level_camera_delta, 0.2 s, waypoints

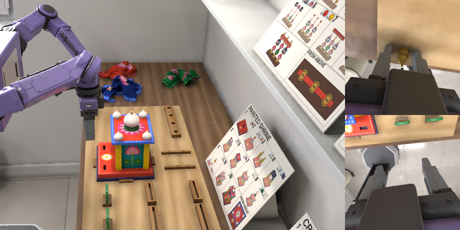R -213 713 1134, 0 100 -1, 24 -1 -97, 70. L -310 987 1741, -1 100 0, 15 0 -99, 40. Base. Camera 1012, 3 50 87, 100 -6 0

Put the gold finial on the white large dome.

R500500500 L500500500500500500460 B500500500
